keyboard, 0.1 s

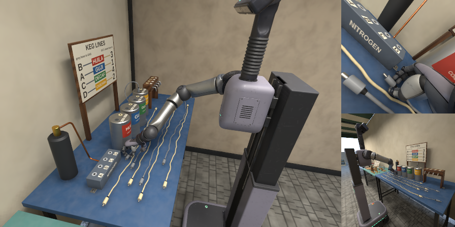R -196 712 793, -16 99 -5, -96 -14 25, 18, tips 12 25 104, 20 56 105, 5 55 105, -8 34 56. Base. Camera 726, 3 48 88, 100 -5 0

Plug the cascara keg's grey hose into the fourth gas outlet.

> r2 x3 thumb 1 4 -1 index 0 -2 0 middle 0 -4 0
